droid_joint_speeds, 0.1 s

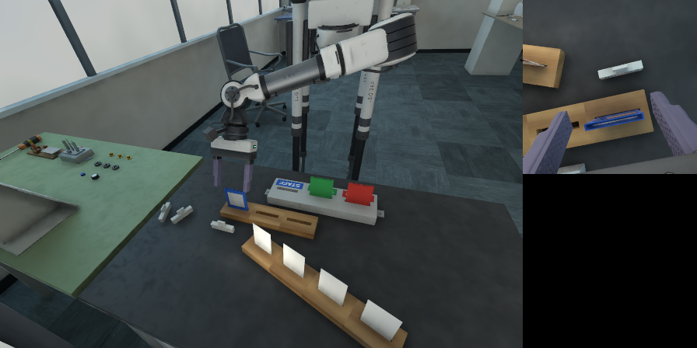R joints -26 109 100 107 102 69 -81, 773 -225 117, 45 -4 -89, -10 -100 0, 75. Torso joints 611. Base. Camera 1205 16 523, -74 -27 -62, -27 96 -9

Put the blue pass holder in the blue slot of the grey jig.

[0.03, -0.09, 0.10, 0.01, 0.13, -0.05, -0.07, 0.32, 0.000, 0.000, 0.000, 0.00]
